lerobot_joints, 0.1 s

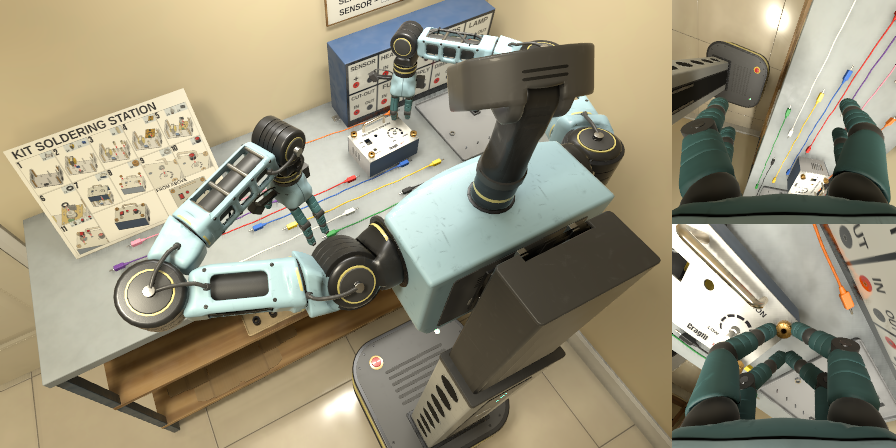R joints 86 30 -91 68 91 -87 76, 565 -173 89, -6 3 -100, 79 -60 -7, 12, tips 18 -14 130, 19 14 131, -19 7 130, -19 -4 131. L joints 145 78 -125 143 -69 94 83, 298 244 216, 0 0 -100, 94 35 1, 112, tips 19 66 131, 19 -66 131, -19 -66 131, -19 66 131. Torso joints 664. Base. Camera -211 353 963, 51 -20 -84, -43 -90 -5
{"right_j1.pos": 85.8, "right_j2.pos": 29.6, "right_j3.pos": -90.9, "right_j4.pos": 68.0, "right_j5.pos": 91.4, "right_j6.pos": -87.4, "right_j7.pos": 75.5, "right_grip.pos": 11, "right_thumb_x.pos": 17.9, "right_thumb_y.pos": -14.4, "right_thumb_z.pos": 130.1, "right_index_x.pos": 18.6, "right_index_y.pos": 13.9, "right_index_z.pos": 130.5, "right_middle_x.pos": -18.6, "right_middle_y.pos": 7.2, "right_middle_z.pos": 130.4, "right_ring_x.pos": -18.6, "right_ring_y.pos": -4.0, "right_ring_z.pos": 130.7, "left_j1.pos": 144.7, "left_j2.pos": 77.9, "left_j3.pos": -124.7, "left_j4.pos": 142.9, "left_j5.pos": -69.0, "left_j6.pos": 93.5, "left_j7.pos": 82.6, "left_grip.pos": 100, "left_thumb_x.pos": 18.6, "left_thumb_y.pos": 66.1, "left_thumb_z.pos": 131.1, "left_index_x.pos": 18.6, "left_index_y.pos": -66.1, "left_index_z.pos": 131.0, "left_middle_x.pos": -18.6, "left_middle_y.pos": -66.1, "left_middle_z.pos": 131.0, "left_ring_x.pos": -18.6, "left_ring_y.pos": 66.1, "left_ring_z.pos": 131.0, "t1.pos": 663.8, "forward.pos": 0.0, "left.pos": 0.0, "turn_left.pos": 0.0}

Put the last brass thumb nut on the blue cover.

{"right_j1.pos": 84.7, "right_j2.pos": 30.3, "right_j3.pos": -89.1, "right_j4.pos": 68.8, "right_j5.pos": 92.9, "right_j6.pos": -87.7, "right_j7.pos": 103.6, "right_grip.pos": 0, "right_thumb_x.pos": 18.1, "right_thumb_y.pos": -8.5, "right_thumb_z.pos": 127.8, "right_index_x.pos": 18.6, "right_index_y.pos": 1.8, "right_index_z.pos": 125.8, "right_middle_x.pos": -18.6, "right_middle_y.pos": -3.9, "right_middle_z.pos": 125.0, "right_ring_x.pos": -18.6, "right_ring_y.pos": 7.9, "right_ring_z.pos": 124.0, "left_j1.pos": 144.7, "left_j2.pos": 77.9, "left_j3.pos": -124.7, "left_j4.pos": 142.9, "left_j5.pos": -69.1, "left_j6.pos": 93.6, "left_j7.pos": 82.6, "left_grip.pos": 100, "left_thumb_x.pos": 18.6, "left_thumb_y.pos": 66.1, "left_thumb_z.pos": 131.0, "left_index_x.pos": 18.6, "left_index_y.pos": -66.1, "left_index_z.pos": 131.0, "left_middle_x.pos": -18.6, "left_middle_y.pos": -66.1, "left_middle_z.pos": 131.0, "left_ring_x.pos": -18.6, "left_ring_y.pos": 66.1, "left_ring_z.pos": 131.0, "t1.pos": 663.8, "forward.pos": -0.1, "left.pos": 0.2, "turn_left.pos": 0.0}
